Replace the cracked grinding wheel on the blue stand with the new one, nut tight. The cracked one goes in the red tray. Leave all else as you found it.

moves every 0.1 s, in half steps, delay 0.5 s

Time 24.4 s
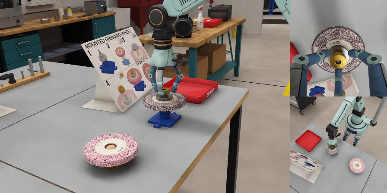C522 R512591488500600500401500510050t500467647i529517647m472516647e577494442

R500500500499612502500
R502500501500612500500
R500500500500610500500
R500500500500612500500
R500500500500612500500
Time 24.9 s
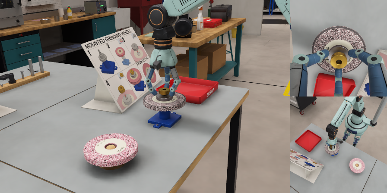C522 R512591488500600500449500586050t500467647i529517647m472516647e577494442

R500500500500612500500
R500500500500612500500
R500500500500612500500
R500500500500610500500t500505500i496497500m505497500
R500500500500610500500
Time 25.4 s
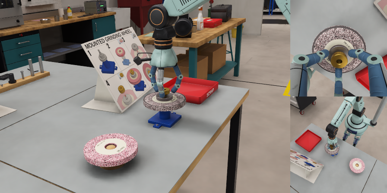C522 R512591488500600500548500588050t500467647i529517647m472516647e577494442

R500500500500606500500t500505500i495497500m505497500
R500500500500566500500t500505500i495497500m505497500
Rt500505500i495498500
R500500500501504498500t500510497i488493495m512493495
Rt500520491i476486486m524486486
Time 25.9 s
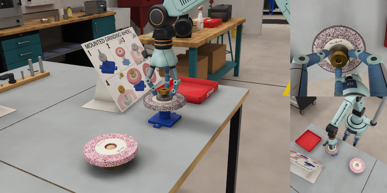C522 R512591488500600500600500503045t500469647i527516647m474515647e577494442

Rt500523488i472484482m528484482
R500498500500492500500t500518492i478488488m521487488
R500498500500452500500t500516493i479489489m520488489
R501498498500412500500i480488489
R501498498500394500500m520489489
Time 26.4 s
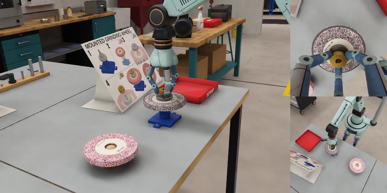C522 R512591488500600501593500463032t500475647i521512646m480512646e577494442

R500498500500388500500
R500498500500388500500
R500498500500388500500
R498498499500390500500
R500498497500388500500
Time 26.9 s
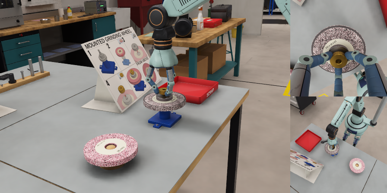C522 R512591488500600501600500507031t500476646i521512646m480511646e577494442

R500498497500388500500
R500498497498388499500t500515493i481487489
R501498498498390499500i482486490
R501498498500390500500m520489490
R500498497500388500500m521489489
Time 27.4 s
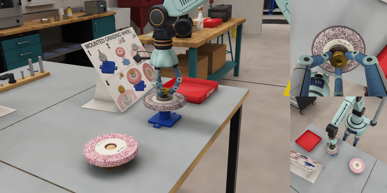C522 R512591488500600501545499589031t500477646i520513646m480511646e578494442

R500498497500388500500i481486489
R500498497498388499500
R500498497498388499500
R500498497500390500500
R500498497500388500500
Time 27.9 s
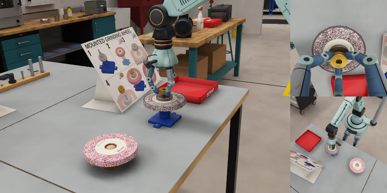C522 R512591488500600500437500578031t500477646i520513646m480512646e577494442

R500498497500390500500
R501498498500390500500
R502498497500386500500t500517492m522489488
R501498498501388498500
R501498498501390498500i481486489m523489487
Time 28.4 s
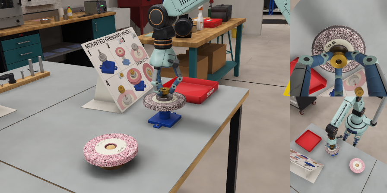C522 R512591488500600500400500494031t500476646i520512646m480511646e577494442

R501498498498388499500
R501498498498390499500
R501498498500388500500t500514494i485489492m518491491
R501498498502388501500t500505499i494496498m506497498
R501498498500396500500t500499500i501501500m499500500
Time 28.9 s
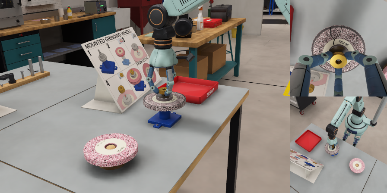C522 R512590488500600501454501411031t500476646i520512646m480511646e577494442

R501498498500434500500t500497500i502502500m497502500
R500500500t500496500i504502500m496503500
R500500500500496500500t500494500i506503500m493505500
Rm495504500
hold
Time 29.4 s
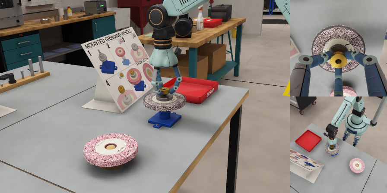C522 R512590488500600501553501415032t500475647i521512646m480511646e577494442

R500500500500508500500
R500500500500548500500
R500500500500588500500
R500500500500606500500
R500500500500612500500
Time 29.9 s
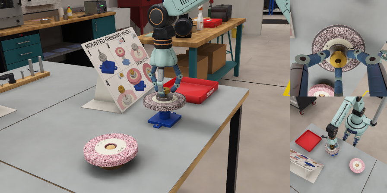C522 R512590488500600500569500427047t500468647i527516646m473516646e577494442

R500500500500614500500
R500500500500610500500
R500500500500610500500
R500500500500612500500
R500500500500612500500
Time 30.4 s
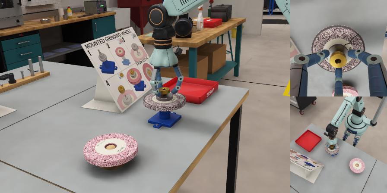C522 R512590488500600500500500400049t500467647i528516646m472516646e577494442

R500500500500610500500
R500500500500610500500
R500500500499612502500
R500500500499612502500
R502500501500612500500
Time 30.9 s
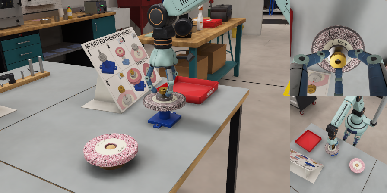C522 R512590488500600500419501441049t500467647i528516646m472516646e577494442

R500500500500610500500
R500500500500610500500
R500500500500612500500
R500500500500610500500
R500500500500610500500
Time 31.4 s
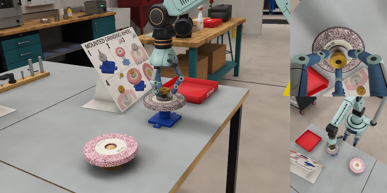C522 R512590488500600500413500549049t500467647i528516646m472516646e577494442

R500500500500610500500
R500500500502612501500
R500500500502612501500
R500500500499612502500
R500500500499612502500
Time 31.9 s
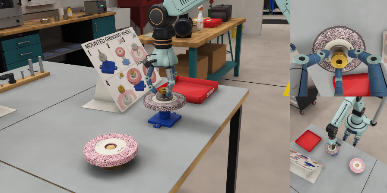C522 R512590488500600500498500600049t500467647i528516646m472516646e577494442

R500500500500612500500
R500500500500612500500t500505500i496498500m503498500
R500500500500612500500
R500500500500604500500t500505500i496498500
R500500500500564500500t500505500i496498500m503498500
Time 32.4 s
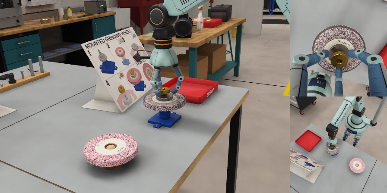C522 R512590488499600500585500552049t500467647i528516646m472516646e578494442

R500500500500524500500t500504500i496498500m503498500
Rt500501500i497498500
Rt500501500i500499500
R500500500500492500500t500514495i485491493m514492494
R500500500500454500500t500525488i472484483m527484484
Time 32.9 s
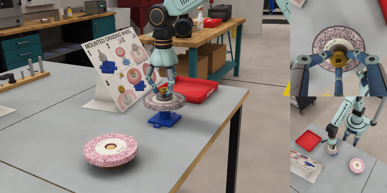C522 R512590488500600500595500468040t500473647i524514646m475515646e578494442

R500500500501412498500t500529484i467481477m530482479
R501500498501392498500t500522488i474483483m524486485
R501500498500388500500t500521489i476483484m524487486
R501498498500388500500t500520491i477484486m522488488
R501498498500388500500t500519491i478484486
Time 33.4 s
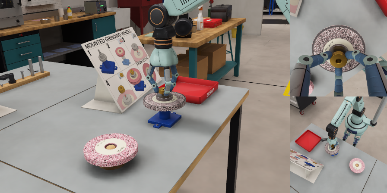C522 R512590488500600500595500470032t500476647i521513646m480512645e578494442

R501500498500388500500
R501500498500388500500m521488488
R500498500500390500500
R500498500498390499500
R500500497498388499500
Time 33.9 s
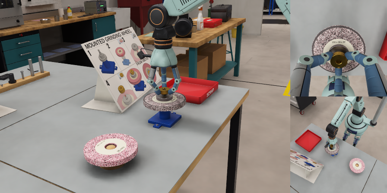C522 R512590488500600501577500564030t500477646i520513646m480512645e578494442

R500500497500388500500
R500498497500386500500
R500498497500388500500
R500498497500388500500
R500498497500388500500i478483486m523488487
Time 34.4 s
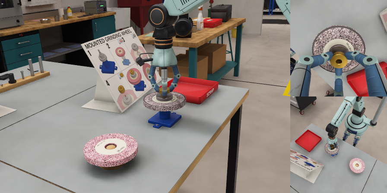C522 R512590488500600500485500599030t500477646i520513646m480512645e577494442

R500498497500390500500
R500496497500390500500
R500496497500386500500
R500496497500390500500
R500496497500390500500
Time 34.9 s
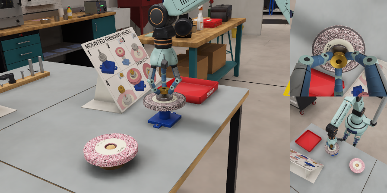C522 R512590488500600500407500536031t500477646i519513646m479511645e577494442

R500496497501388498500
R501496498501388498500
R501494498500386500500t500521490i478482486m524489487
R501494498500388500500
R501496498500388500500
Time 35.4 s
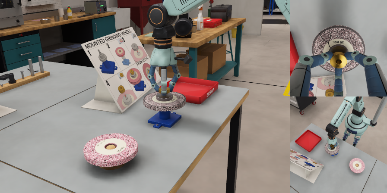C522 R512590488500600500421500438030t500477646i519513646m480511645e577494442

R501498498500390500500
R501498498500394500500t500520491i477484486m521488488
R501498498500434500500
R500498500500478500500t500519491i477485486m519488489
R500498500500496500500i478486487
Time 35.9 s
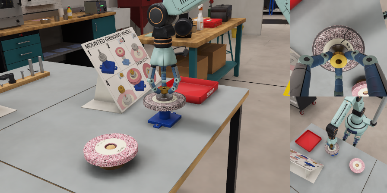C522 R512589488500600501514500401030t500477646i521512646m481512645e577494442

Rt500516493i481488490m515491492
R500496500t500513495i486490493m511493495
R501482498
R500468493
R499466470
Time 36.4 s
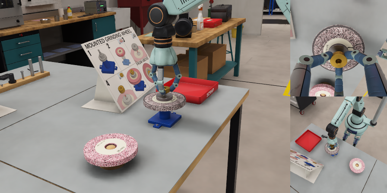C522 R512589488500600500568500426031t500476646i521511646m481512645e578494442

R497474442
R497490417t500514494i485489492m513492494
R497502400t500515493i483488490m514491492
R497508393t500517492i481487489m516490491
R496514394
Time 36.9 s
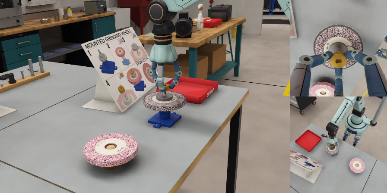C522 R512585487500600501568500426031t500476646i521512646m480512645e580492440

R496532404t500518492i479486488m518489491
R496552419t500519491i478486487m518489490
R497576444
R500594466i479486487
R500600486
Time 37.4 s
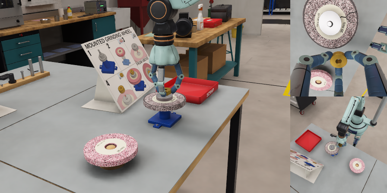C522 R511584462500600501568501426031t500476646i521512646m481512645e585487431

R500594497
R500570500i478485487m519488489
R502544501t500515494i483489491m515491493
R502520501t500505498i494496498m505497498
R500510500t500499500i501500500m499501500
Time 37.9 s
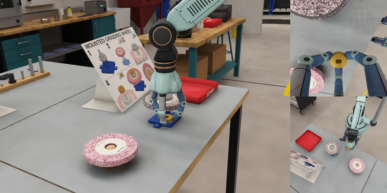C522 R510606446501600501568500426031t500476646i521512646m480511645e577491430

Rt500497500i503501500m498501500
Rt500495500i504502500m496502500
Rt500492501i506504501m493504501
Rt500491501i507504501m494503501
Rt500491501i508504501m495503501
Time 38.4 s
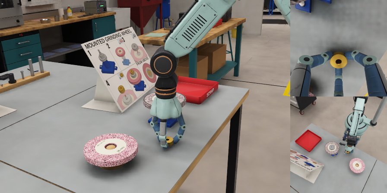C522 R510616446500600501568500426032t500476646i521512646m480512645e571494431

R500500500t500493501i507504501m496502501
R502478501t500495501m496502502
R500450500t500490500i511506501m489506501
R500420500i508505500
R500400503t500495500i505503500
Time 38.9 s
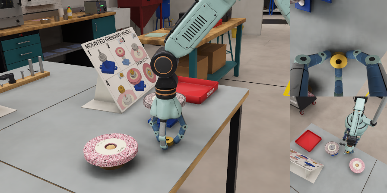C522 R510617446500600501568501426044t500469646i526515646m474515645e571494431

R502398518i501501500
R501406540
R502430567t500501500
R501454589
R503476600m501500500
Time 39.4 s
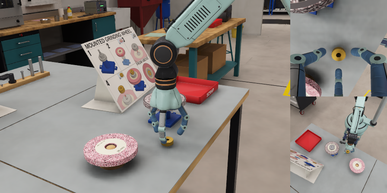C522 R510604446500600501568501426069t500457647i537522647m464521647e580489429

R504490606
R504500606
R503508600
R503528576
R501546547
